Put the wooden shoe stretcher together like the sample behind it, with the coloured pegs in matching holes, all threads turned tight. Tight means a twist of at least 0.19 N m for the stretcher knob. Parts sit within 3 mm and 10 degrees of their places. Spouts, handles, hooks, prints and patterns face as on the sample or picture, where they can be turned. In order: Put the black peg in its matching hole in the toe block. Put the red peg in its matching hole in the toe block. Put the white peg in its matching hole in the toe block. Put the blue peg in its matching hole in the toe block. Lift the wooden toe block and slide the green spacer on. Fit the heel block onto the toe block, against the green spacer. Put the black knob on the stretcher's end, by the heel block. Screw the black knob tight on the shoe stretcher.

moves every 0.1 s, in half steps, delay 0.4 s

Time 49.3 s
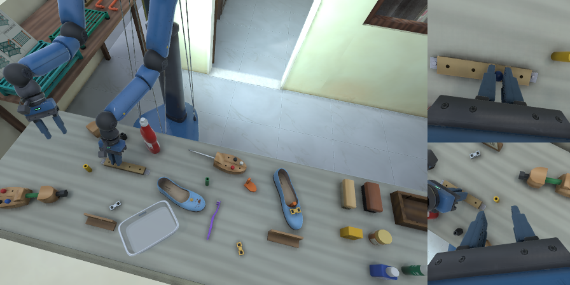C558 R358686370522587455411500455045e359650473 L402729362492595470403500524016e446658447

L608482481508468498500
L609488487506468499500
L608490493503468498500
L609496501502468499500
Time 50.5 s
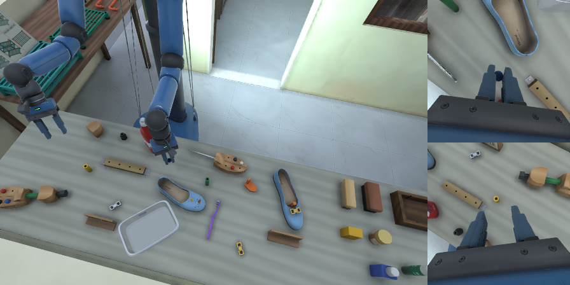C558 R358686370522587455411500455045e359650473 L466714358510597479409501459016e463661449

L606510527498468497500
L606510527495468496500
L606510527495470496500
L604510525498470497500
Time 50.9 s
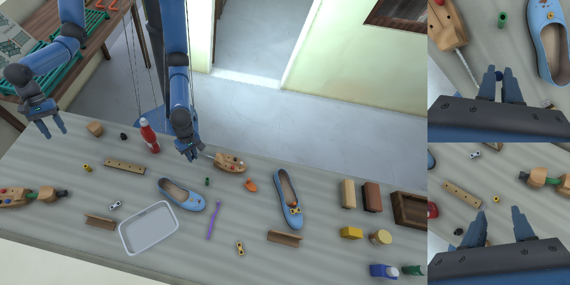C558 R358686370522587455411500455045e359650473 L490716363517597480421501439016e469663453

L598510522498472497500
L579518517496478498500
L557528512497482499500
L530536507499490498500
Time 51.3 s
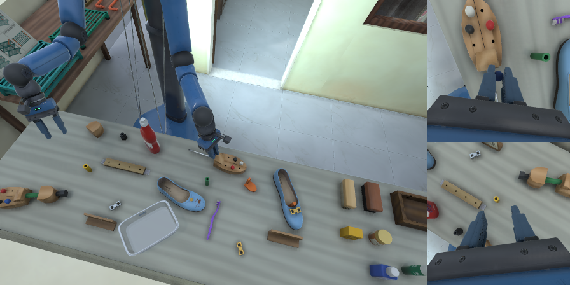C558 R358686370522587455411500455045e359650473 L514718369523596482438501422016e473663455

L511538503
L500524500
hold
hold
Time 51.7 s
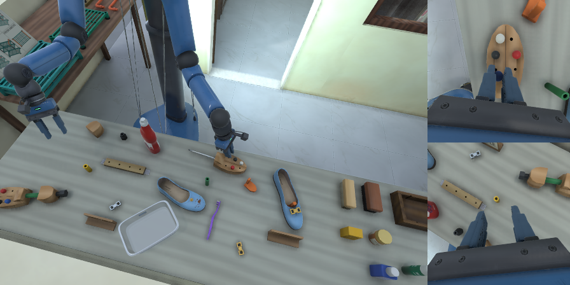C558 R358686370522587455411500455045e359650473 L530723372526595485451500413016e478662453

hold
hold
L500502500
L500504500
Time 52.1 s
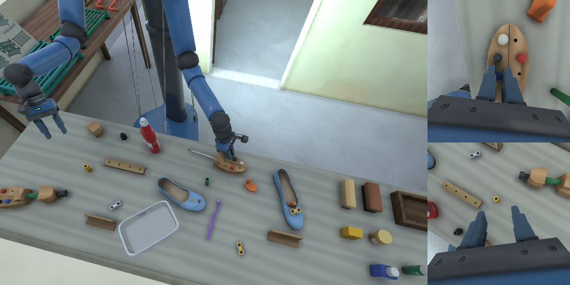C558 R358686370522587455411500455045e359650473 L530728372527595485452500413016e479661452

L500504500
L498506501
L499512503
L501514502
L501512502
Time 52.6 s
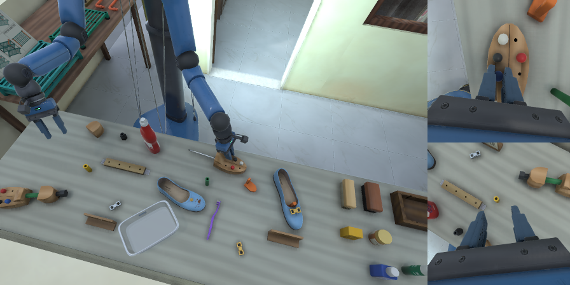C558 R358686370522587455411500455045e359650473 L530728372527595485451500413016e479661452

hold
hold
L499518503503500501500
L499528503504500502500
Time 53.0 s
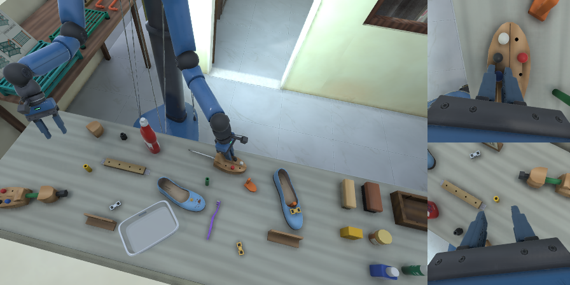C558 R358686370522587455411500455045e359650473 L530730372527595484451500413016e479661452

L499532503
L500536504504500502500
L500544504505500504500
L500552504
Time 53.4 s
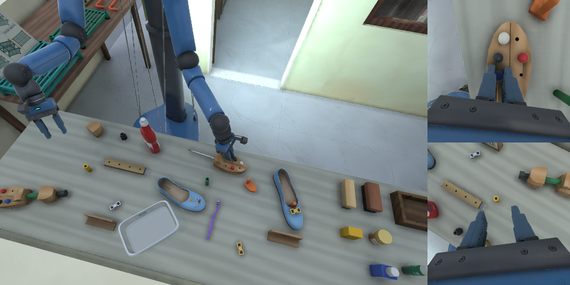C558 R358686370522587455411500455045e359650473 L530731372528595485451500413016e479661452

hold
L506510491501500502500
R505502492 L506508491500500500500
hold
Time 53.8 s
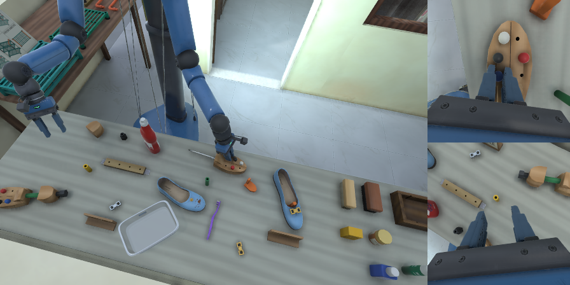C558 R357685371522586455411500455045e359650473 L530732372527595485451500413017e480660450

hold
hold
hold
L500508500500500500510
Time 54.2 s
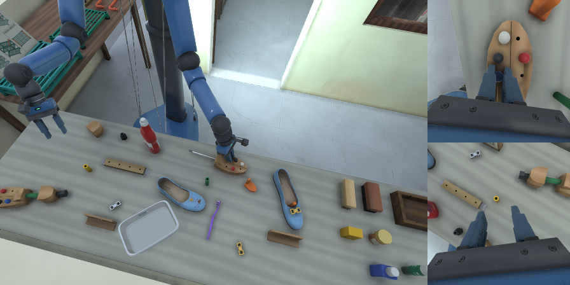C558 R358686370522587455411500455045e359650473 L531732371526595486451500413016e480661450

L500508500500500500506
hold
hold
L498504501
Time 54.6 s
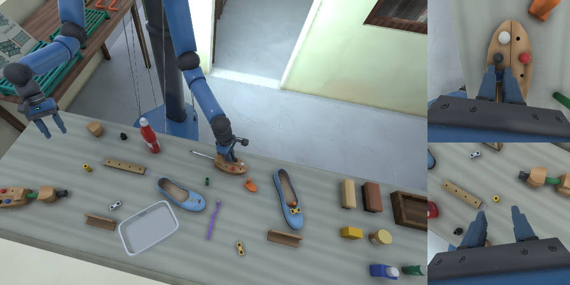C558 R358686370522587455411500455045e359650473 L531732371527595485451500413016e480660450

L498488501
L500466500
L500440500
L499430503
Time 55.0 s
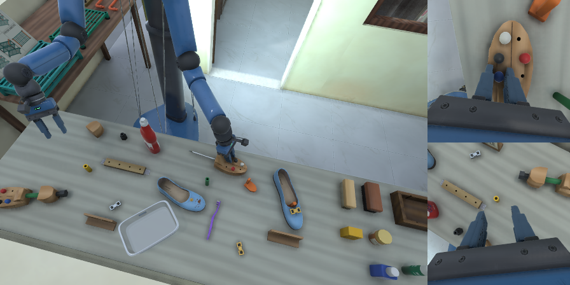C558 R358686370522587455411500455045e359650473 L531732371527595485451500413022e480660450

L499436503
L501450502
L500474500
hold
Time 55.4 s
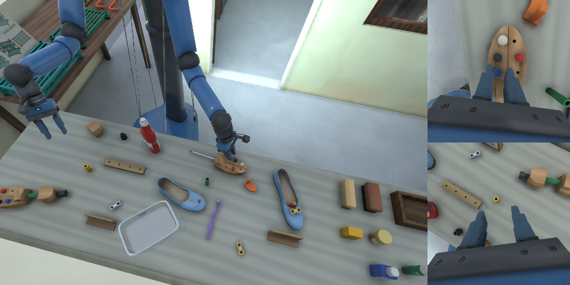C558 R358686370522587456411500455045e359650473 L531723371527595485451500413022e480661451

hold
hold
hold
B498504500
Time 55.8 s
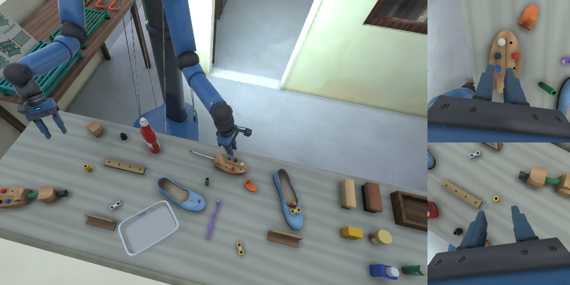C558 R358686370522587455411500455045e359650473 L530714372527595485451500413022e479661452

B496510501
B493517502
B490524504
L509504499 B488531504
B486535505
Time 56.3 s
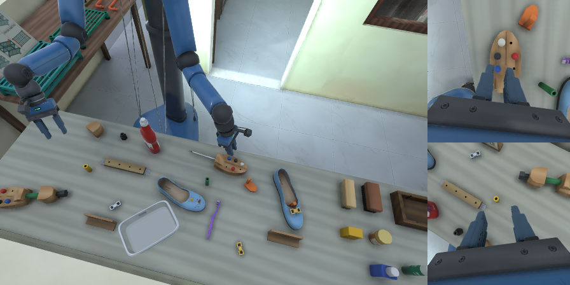C558 R359686370522587455411500455045e360650473 L531714371527595485451500413022e480661452

B485538505
B484541505
B483542505
B483542505
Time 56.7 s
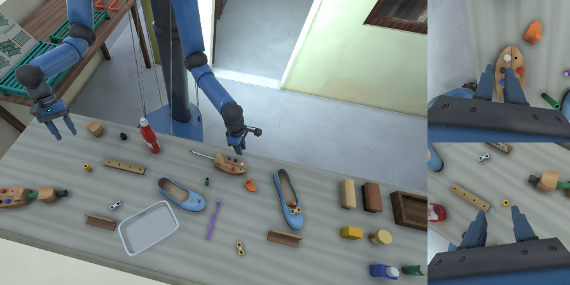C558 R370686369523587456411500454045e371650472 L543714372527595486452500412022e491661452

B484540505
B485538505
B486534505
B488529504
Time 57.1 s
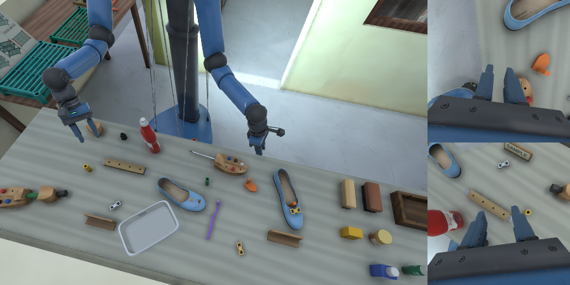C558 R393686367523587456412500453045e391650470 L565714373527595486454500411022e512661452

B491524503
B493518502
B496510501
B498504501
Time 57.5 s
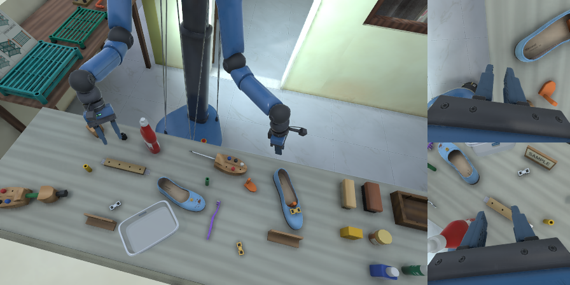C558 R414686365524587456413499452045e410650469 L586714374527595486455500411022e531661452

B501506501
B502515502
B503526503
B503536504
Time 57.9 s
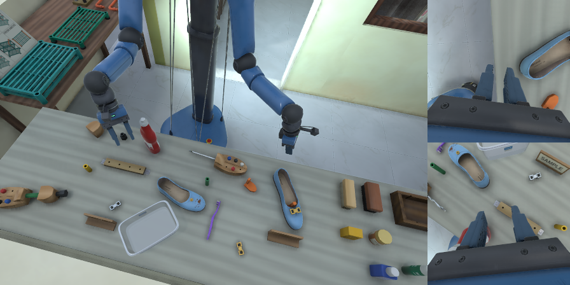C558 R424686365524587457413499451045e419650468 L596714374527595487456500410022e541661452

B504544504
B505550505
B505552506
B505553506
